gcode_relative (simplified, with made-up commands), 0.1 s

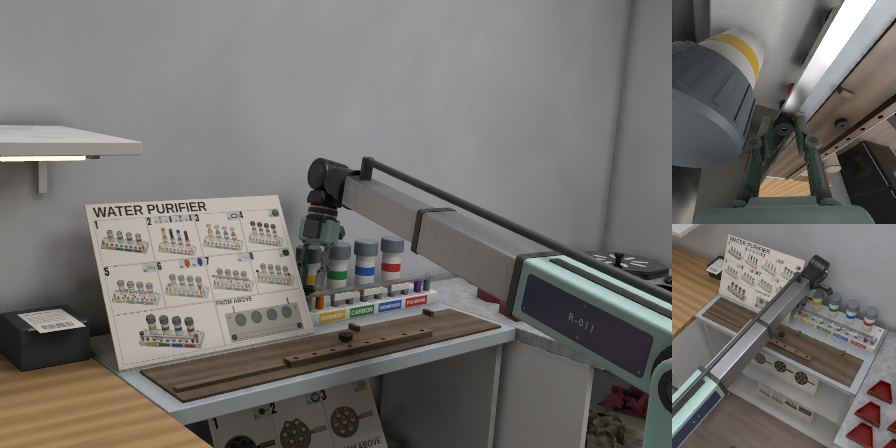R 921 -49 90, -12 25 -96, -90 -44 0, 27. Base. Camera -327 943 495, 75 -63 -17, -64 -77 6

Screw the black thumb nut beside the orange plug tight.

G91 G1 X-1.3 Y0.4 Z0.0 A0.0 B0.0 C-11.4 S0.0
